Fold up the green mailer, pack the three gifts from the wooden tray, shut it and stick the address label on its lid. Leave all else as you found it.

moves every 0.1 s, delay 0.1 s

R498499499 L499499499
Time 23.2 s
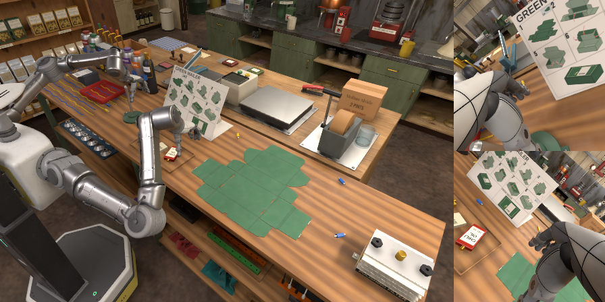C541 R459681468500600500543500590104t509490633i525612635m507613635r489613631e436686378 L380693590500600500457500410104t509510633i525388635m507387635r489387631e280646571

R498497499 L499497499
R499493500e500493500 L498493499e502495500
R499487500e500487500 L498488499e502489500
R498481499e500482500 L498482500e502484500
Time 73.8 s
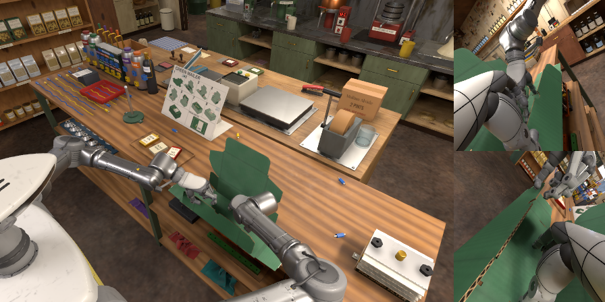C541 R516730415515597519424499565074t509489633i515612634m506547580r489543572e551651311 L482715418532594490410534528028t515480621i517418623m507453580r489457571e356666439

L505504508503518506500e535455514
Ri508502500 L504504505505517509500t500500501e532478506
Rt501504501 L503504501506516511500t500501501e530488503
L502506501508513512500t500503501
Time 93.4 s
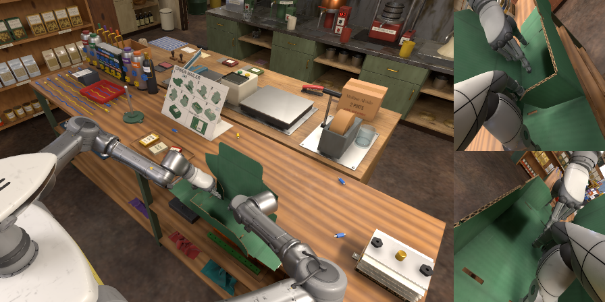C541 R516730414515597519423500564075t509489632i516614633m506547580r489543572e551651311 L481728443509593536405497532074t509510633i518388634m507453580r489457571e371652444

Ri505501499 L500500500i499502500
Li499504501
Li499505501
Li499505502
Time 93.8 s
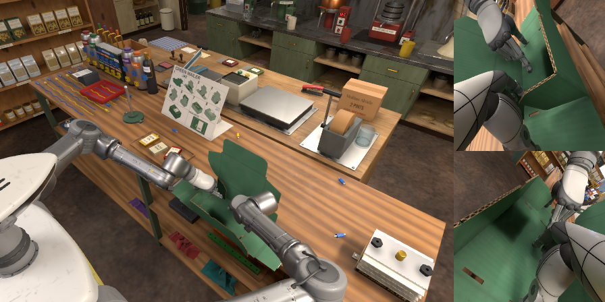C541 R516730414515597519423500564075t509489632i516614633m506547580r489543572e551651311 L482728443509593537405497531073t509510633i517390634m507453580r489457571e371653444

Li500505501
Li500505501
Ri505502499
hold
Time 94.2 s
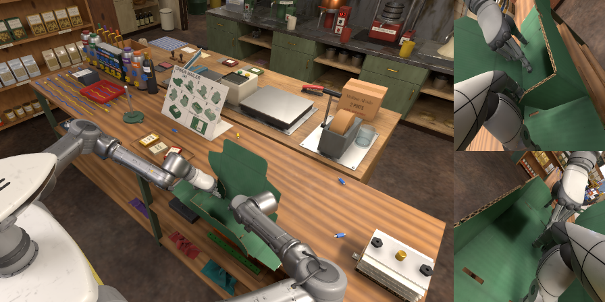C541 R516730414515597519423500564075t509489632i516614633m506547580r489543572e551651311 L482728443509593537405497531069t509510633i517397636m507453580r489457571e371653444

hold
L494500499496499502500t501495501i500503501
L486500498492497503500t501492501i499503500
L479499499488494504500t502490501i500505499
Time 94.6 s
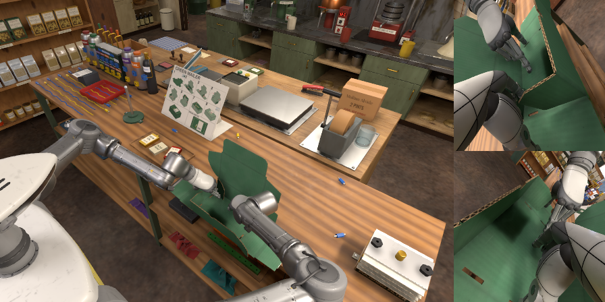C541 R516730414515597519423500564075t509489632i516614633m506547580r489543572e551651311 L481728443508593535405497531067t509509633i517399637m507453580r489457571e371652444

Ri504502499 L475499500486492504500t502490500i500505498
L476499504486490504500t502490499i500506495
L478499508488489503500t502490496i500507493
L481499512490488502500t502491493i500508490
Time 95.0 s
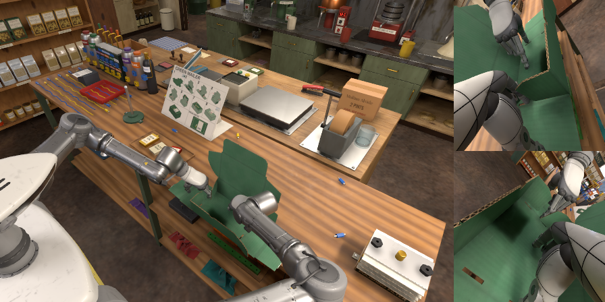C541 R516730414515597519423500564075t509489632i516614633m506547580r489543572e551651311 L470728442500599515402497519046t511493634i516409633m507453580r489457571e363645445

L482498514492487501500t503491491i500504495
L480495513494486500500t501496495i500504495
Ri505503499 L477492510495484498500t501497496
L473490505497483495500t500497500i500502500
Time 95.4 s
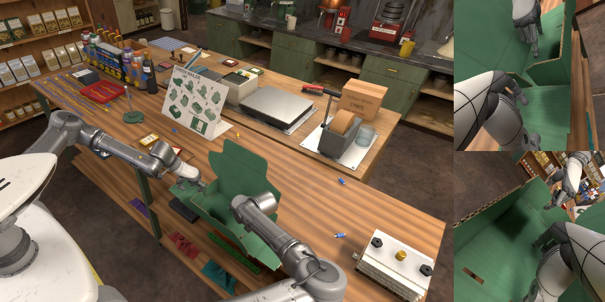C541 R516730414515597518423500564075t509489632i516614633m506547580r489543572e551651311 L462727447498600505400497503033t514484625i517416625m507453580r489457571e356644445

L472491501498483494500t500489500i501510499m500500497r500500498
L475494500499484493500t500500499i500500499m500501500r500500499
L481497501500484492500t500498498i500502498m500500501
L486499502501484492500t499504498i499495500r500500501e475520486
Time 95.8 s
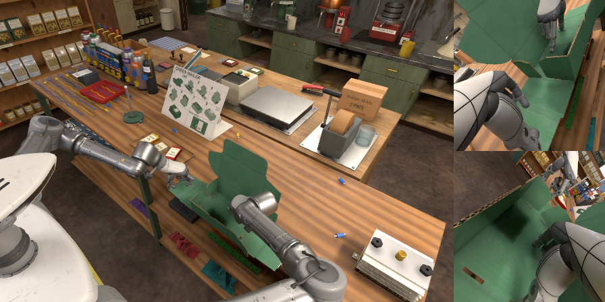C541 R516730414515597519423500564075t509489632i516614633m506547580r489543572e551651311 L450723448507600502403507475026t515479624i517421623m507453579r489457570e337650438

L488500503501484492500
L489501502501484491500
L489502502501485491500
L489502503501484491500
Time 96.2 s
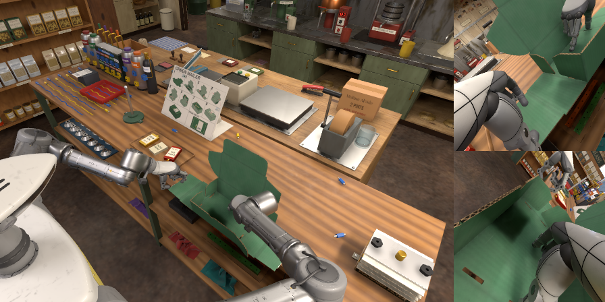C541 R516730414515597518423500564075t509489632i516614633m506547580r489543572e551651311 L445723449518598505413518454030t514481622i516418623m507453581r489457571e327659431

L490502503501484491500
L491502502502484491500
L491503502502485492500
L493502502501488493500
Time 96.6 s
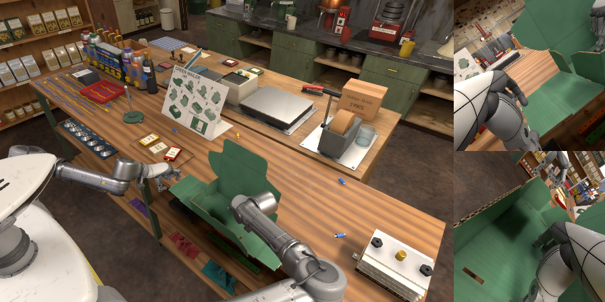C541 R516730414515597519423500564075t509489632i516614633m506547580r489543572e551651311 L442723451527596511427528438030t514481622i516418623m507453581r489456571e322668424

L495502502501491495500
Ri505504499 L498501500501494497500
hold
L500500499500500500500
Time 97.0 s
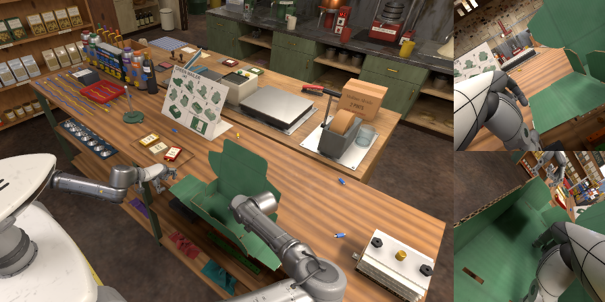C541 R516730414515597519423500564075t509489632i516615633m506547580r489543572e551651311 L439723452533593517439534429030t514481622i516418623m507453581r489456571e320676418

L500500500
Ri504502499
Ri504501499
hold
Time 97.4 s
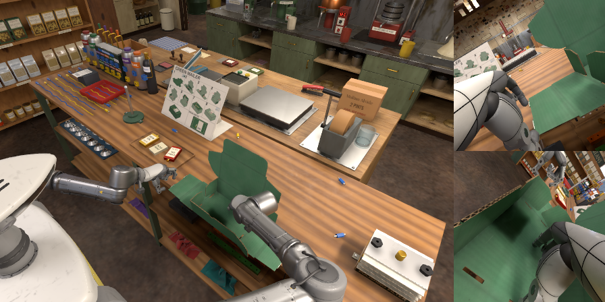C541 R517730414516597518423500564075t509490632i516615633m506547580r489543572e551651311 L439723452533593517439534429030t514481622i516418623m507453581r489456571e320676418

L501498501500502501500t499503503i500497503
L503494502499506502500t499505505i500493507
L506490504498511503500t498509509i500492509
Ri505502499 L508486505497514504500t497512508i500491508
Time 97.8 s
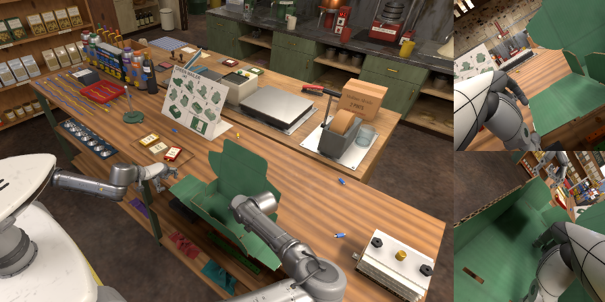C541 R516730414515597518423500564075t509489632i516615633m506547580r489543572e551651311 L440722452532594514434532432037t513485627i516412629m507453581r489457571e320674419

Ri505502499 L509484506497517505500t498511505i500490505
Ri505502499 L509482507497518505500t498508502i500490502
Ri505502499 L509482507497518505500t498508500i500490500
Ri505502499 L510482507497517505500t498510500i500490500
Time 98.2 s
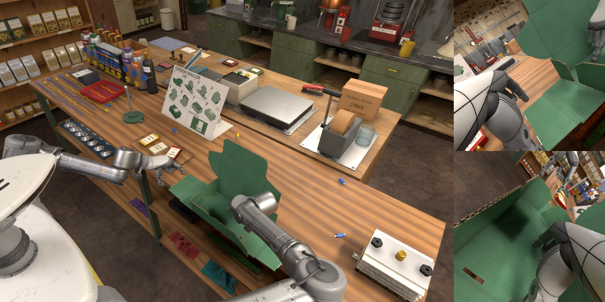C541 R516730414515597518423500564075t509489632i516615633m506547580r489543572e551651311 L444716454527596503418525449057t511498634i516399635m507453581r489457571e323657429

Ri505502499 L511483509497517506500t498509500i500491499
Ri505502499 L512483511496517506500t499507499e532440522
Ri505502499e497507504 L513484512497516505500e537441519
Ri505502499 L513484515498514505500e540446515
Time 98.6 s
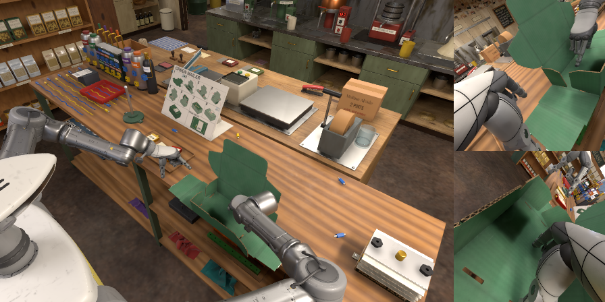C541 R516730414515597518423500564075t509489632i516615633m506547580r489543572e551651311 L448708458518598492405516473073t509510633i516388634m507453581r489457571e336630440

Ri505502499 L513486516498513505500e538458511
Ri505502499 L518486521499514506500e538481510
Ri505502499 L525485525498516506500e542504511
Ri505502499 L530483528498518506500
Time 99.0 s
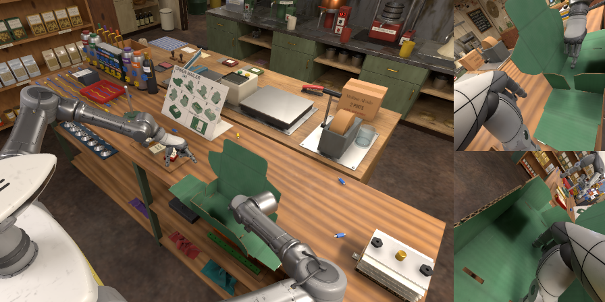C541 R516730414515597519423500564075t509489632i516614633m506547580r489543572e551651311 L455703468509599487401508493074t509511633i516388634m507453581r489457571e351620444

Ri505502499 L531484529498518506500
Ri505502499 L533486519498516505500
L537489505499513504500
L532494488500507503500e538500500
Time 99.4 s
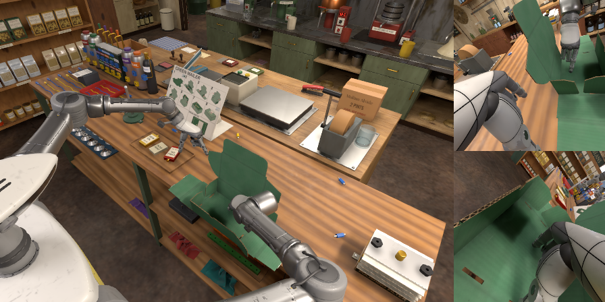C541 R516730414515597518423500564075t509489632i516614633m506547580r489543572e551651311 L467697476500598482401502514074t509511633i516388634m507453581r489457571e368626447

L522498475
L507499472
L495500476500500500500
L489500483
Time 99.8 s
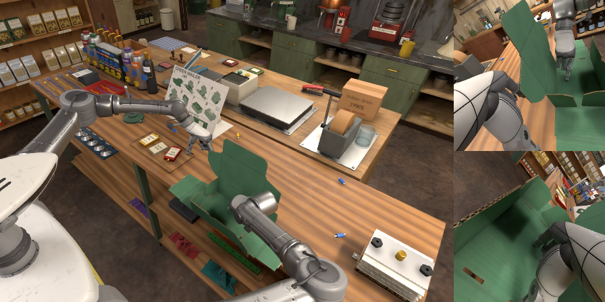C541 R516730414515597518423500564075t509489632i516615633m506547580r489543572e551651311 L474696467497598483402500518074t509511633i516388634m507453581r489456571e376625447

L489501486
Ri504502499 L490501488
L490500489
L490500489e491494499
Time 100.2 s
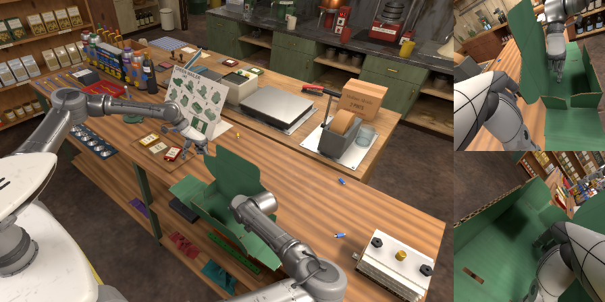C541 R516730414515597518423500564075t509489632i516615633m506547580r489543572e551651311 L470696461497598483402500518074t509511633i516388634m507453581r489456571e369623447

L490500489
L494500492
Li501500500
hold
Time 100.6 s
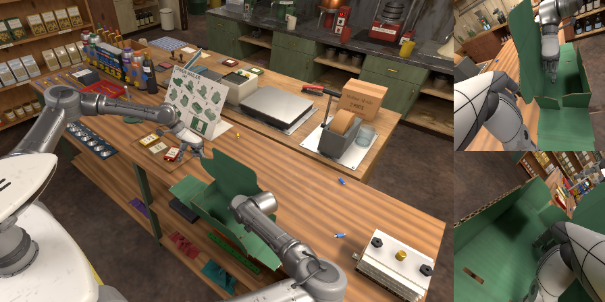C541 R516730414515597518423500564075t509489632i516615633m506547580r489543572e551651311 L466696457497598483402500518074t509511633i515388634m507453581r489456571e365620446

hold
hold
L502500502t501495501i501504501
L505500505t501491501i500507501
L506500507t502489500i500509500
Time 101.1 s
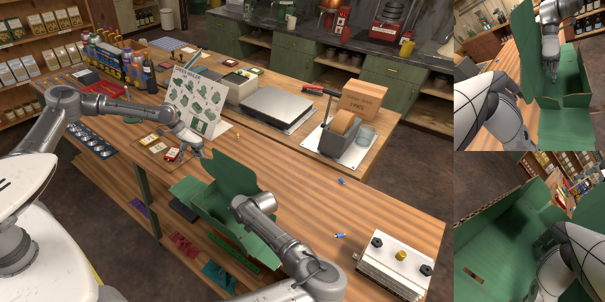C541 R516730414515597518423500564075t509489632i516615633m506547580r489543572e551651311 L467696458497598483402500518068t509507634i516393636m507453581r489456571e365621447

L506500506t502490500i500506499
L506500506t502490499i501505499
L506499507t502490495i500506499
L506499507t502490492i500508496
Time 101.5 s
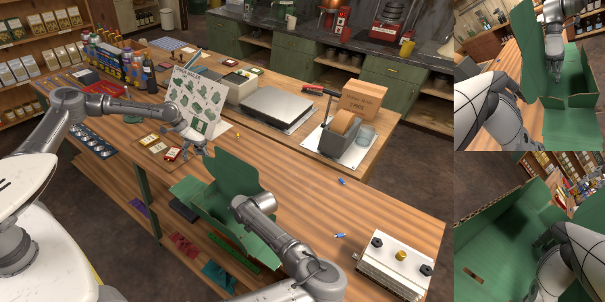C541 R516730414515597518423500564075t509489632i516615633m506547580r489543572e551651311 L470696461497598482402500518047t512491632i516403636m507453581r489456571e369622447

L507500506t503490490i500510493
L507500508t501496495i500509490
L506500512t501497497i500504495
L501500521t500499498i500504495
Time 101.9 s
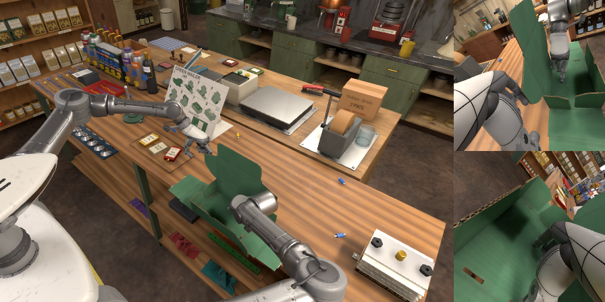C541 R516730414515597518423500564075t509489632i516615633m506547580r489543572e551651311 L472696464497598482402500518033t514482624i516415626m507453581r489456571e372624447

L494501528t500494501i501507500m500500498r500500499
L477503524501496499500t499502502i500501499m500500499r500500501e488503501
L465506512501492498500t500501499i500499499r500500501e466494498
L463510494502488496500t500494500i501507497m500500499r500500499
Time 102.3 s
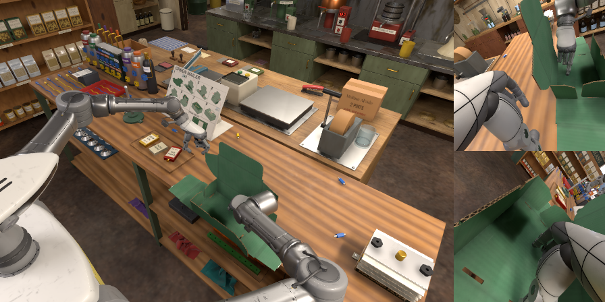C541 R517730414515597518423500564075t509490632i516615633m506547580r489543572e551651311 L466697474498599483401501515030t514481624i517419625m507453579r489457571e372626447

L469514479502484495500t500500499i500499499m500500501r500500499
L474515472502482494500t500501499
L476515473502482494500r500500501
L481514478501485495500
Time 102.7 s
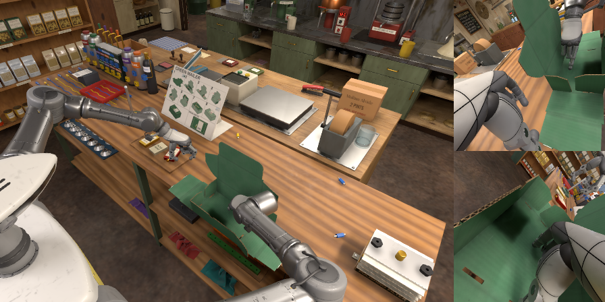C541 R516730414515597518423500564075t509489632i516615633m506547580r489543572e551651311 L454703466509599487401508492029t515481623i517418623m507453580r489457571e352620444

L487512480500488495500
L490512483501489495500
L489514485502486495500
L488516488502483494500
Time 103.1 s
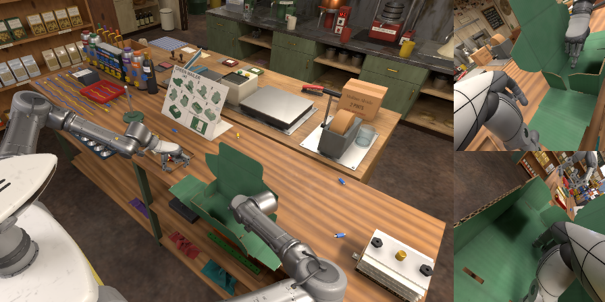C541 R516730414515597518423500564075t509489632i516615633m506547580r489543572e551651311 L448708458517598491405515474030t514481622i517417623m507453580r489456571e339623441

L488517492503482494500
L490517494504481494500
L491517495504481494500
L491517495503481494500
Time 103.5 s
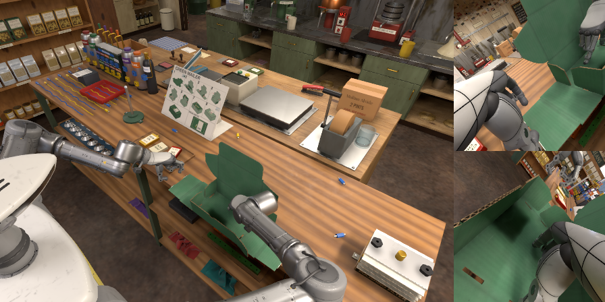C541 R516730414515597519423500564075t509489632i516614633m506547580r489543572e551651311 L444714454526597501416523452030t514481622i517417623m507453580r489456571e326645433

L491518496503481495500
L491518497504481495500
L493515497504484496500e496536482
L495511498503488497500e499526487
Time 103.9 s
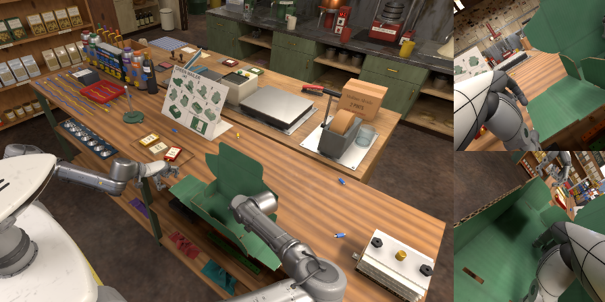C541 R516730414515597518423500564075t509489632i516614633m506547580r489543572e551651311 L440721451532594513433532433030t514481622i517417623m507453580r489456571e321665425

L497506500
hold
L500500501500499500500
hold
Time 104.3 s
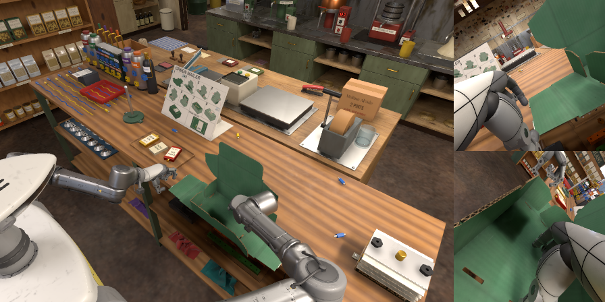C541 R516730414515597519423500564075t509489632i516614633m506547580r489543572e551651311 L439723451533593517439534429030t514481622i517417623m507453580r489456571e320671421

hold
L505497492501504500500
L511492483503508500500
L517487474504512500500
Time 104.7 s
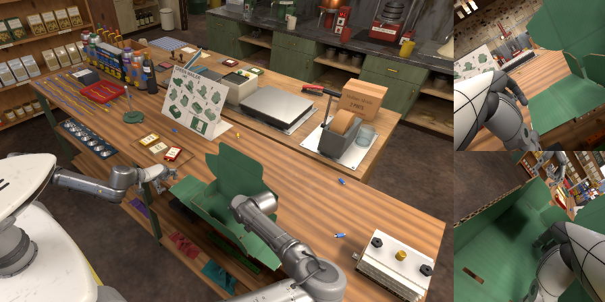C541 R516730414515597519423500564075t509489632i516614633m506547580r489543572e551651311 L441722449534593517437535431030t514481622i517417623m507453580r489456571e320672421

L522484468505516499500
L524483465505517499500
L525485465505517499500e515498510
L528489466505517499500e520500512
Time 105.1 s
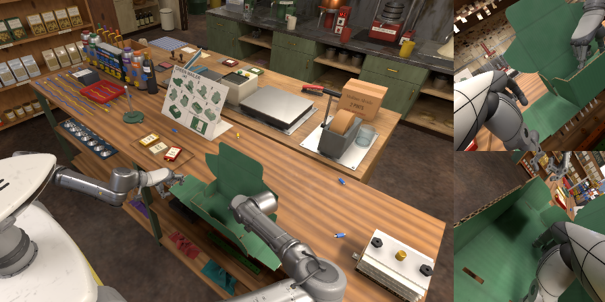C541 R516730414515597519423500564075t509489632i516614633m506547580r489543572e551651311 L450716436538591516424540449030t514481622i517417623m507453580r489456571e324672423

L532495466504518498500e525504511
L535501468503518499500
L536504469502518499500
Ri505503499 L535504472502516499500
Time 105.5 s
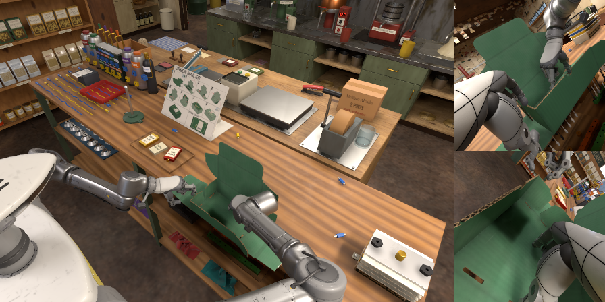C541 R516730414515597518423500564075t509489632i516614633m506547580r489543572e551651311 L466715420543590510414544476030t514481622i517417623m507453580r489456571e337674429

L531503479502513499500
L523500492501508499500
L514497505
L510495511
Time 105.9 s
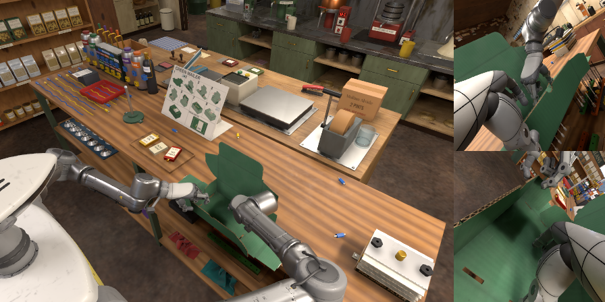C541 R516730414515597518423500564075t509490632i516615633m506547580r489543572e551651311 L476715415545589507412545488030t514481622i517417623m507453580r489456571e346676431

L508496511
L505497506
hold
L499500499
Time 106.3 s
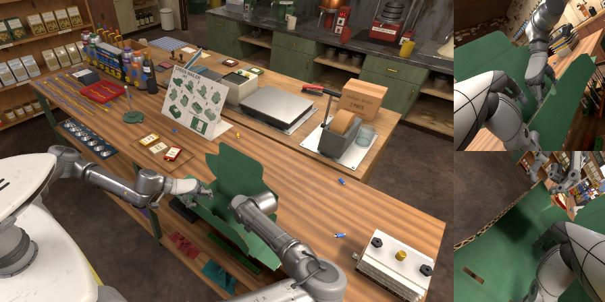C541 R516730414515597518423500564075t509490632i516615633m506547580r489543572e551651311 L478714419545589506412545488031t514483622i517417623m507453580r489456571e348674433

L497501497
Ri505502499 L496502496500501500500
L495502495
L494502493
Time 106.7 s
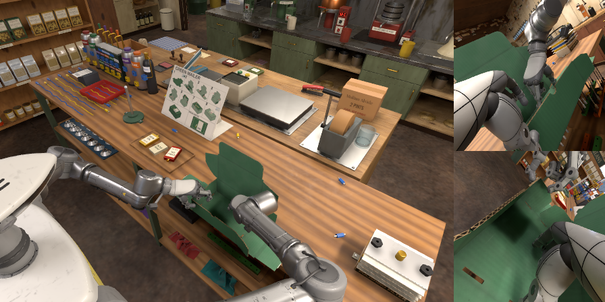C541 R516730414515597518423500564075t509490632i516615633m506547580r489543572e551651311 L477714417545589506412546488030t514481622i517417623m507453580r489456571e347674433

L492503493500499500500e494502498
L483504500499495501500
L473503510497490501500
L468500520497486501500
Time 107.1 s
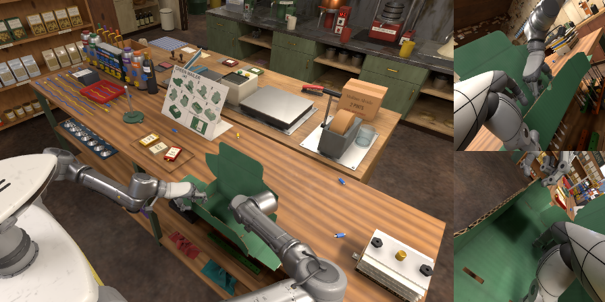C541 R516730414515597518423500564075t509490632i516615633m506547580r489543572e551651311 L471715416544589507412545484030t514481622i517417623m507453580r489456571e344675431

L467498528497483502500
L468498531496482502500
L468500532496482501500e475490492
L470506534496482501500
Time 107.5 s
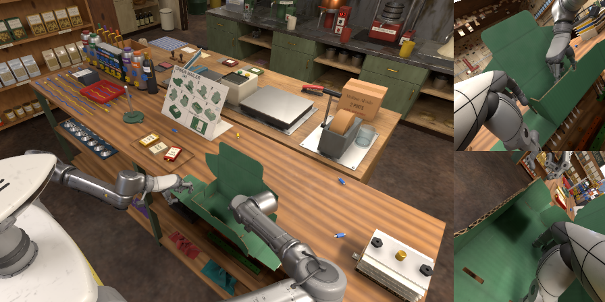C541 R516730414515597518423500564075t509490632i516615633m506547580r489543572e551651311 L457715428540591512418542460030t514481622i517417623m507453580r489456571e331673427

L472511536496482501500
L474515538495482501500
L476516537495483501500
L481514530496486501500e495500496
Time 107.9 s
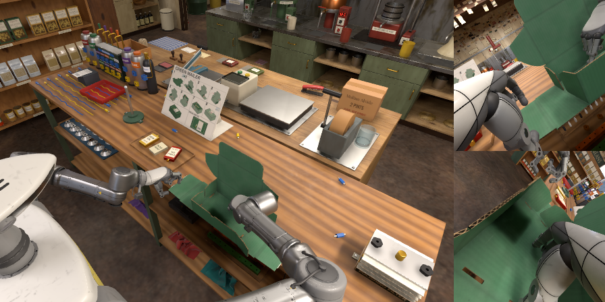C541 R516730414515597518423500564075t509490632i516615633m506547580r489543572e551651311 L443721445535592515433536436030t514481622i517417623m507453580r489456571e321672421

L486510522498489501500
L493506512
L498502504500498501500
hold
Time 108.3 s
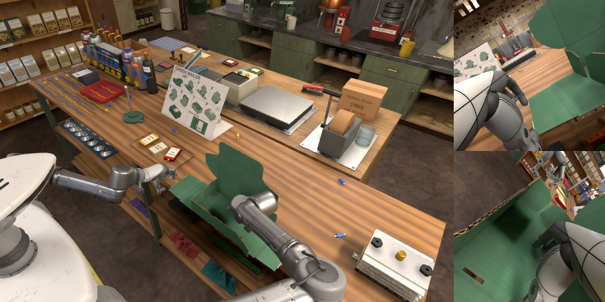C541 R516730414515597518423500564075t509490632i516615633m506547580r489543572e551651311 L439723451533593517439534429030t514481622i517417623m507453580r489456571e320672421

hold
hold
hold
L501500499
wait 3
L500508499502496498500
